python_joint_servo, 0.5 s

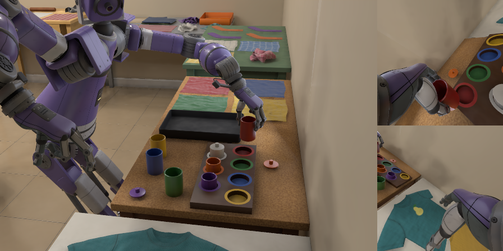R joints 49 141 -71 86 3 53 102, 228 -637 1119, 0 0 -100, 100 0 0, 96, tips 15 -12 123, 24 105 124, 6 106 125, -10 40 66. L joints 102 29 -84 90 53 -59 42, 599 23 910, 0 0 -100, -90 43 0, 51, tips 15 -11 125, 24 -77 126, 6 -75 126, -10 -43 56. Torso joints 426. Base. Camera 613 -1281 1541, -16 88 -44, 99 17 -2
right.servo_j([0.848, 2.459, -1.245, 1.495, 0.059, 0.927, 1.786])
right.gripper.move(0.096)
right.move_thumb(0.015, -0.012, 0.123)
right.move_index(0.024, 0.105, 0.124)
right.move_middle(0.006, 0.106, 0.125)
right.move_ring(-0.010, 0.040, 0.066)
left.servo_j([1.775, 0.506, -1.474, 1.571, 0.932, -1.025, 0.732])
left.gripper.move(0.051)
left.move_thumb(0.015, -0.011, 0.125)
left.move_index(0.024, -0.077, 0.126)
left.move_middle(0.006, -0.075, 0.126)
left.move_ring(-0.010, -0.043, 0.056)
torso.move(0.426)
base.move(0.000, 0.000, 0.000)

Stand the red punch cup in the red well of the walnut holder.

right.servo_j([0.848, 2.459, -1.245, 1.497, 0.059, 0.926, 1.785])
right.move_index(0.024, 0.106, 0.124)
right.move_middle(0.005, 0.106, 0.125)
right.move_ring(-0.010, 0.040, 0.067)
left.servo_j([1.753, 0.413, -1.503, 1.559, 0.854, -1.044, 0.832])
left.gripper.move(0.036)
left.move_thumb(0.016, -0.028, 0.123)
left.move_index(0.023, -0.069, 0.124)
left.move_middle(0.006, -0.067, 0.123)
left.move_ring(-0.010, -0.042, 0.057)
